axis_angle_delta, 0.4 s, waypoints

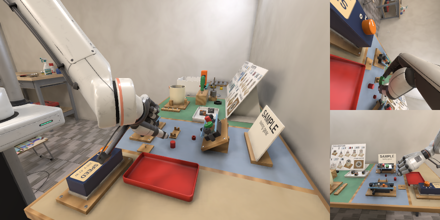R 609 217 82, 41 63 -66, -81 58 5, 14, tips 21 42 177, 21 92 179, 10 62 96, -14 59 85, -31 57 77. Base. Camera 799 -226 340, -33 88 -34, 94 34 -3

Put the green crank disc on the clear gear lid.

position: -7.5 4.9 1.2; rotation: 0.04 -0.04 1.00 11.1; gripper: 0.0; thumb: 0.0 0.7 -0.2; index: 0.1 -0.8 -0.2; middle: 0.0 0.0 -0.2; ring: -0.1 0.0 -0.1; little: 0.1 -0.1 0.0
base: 0.0 0.0 0.0
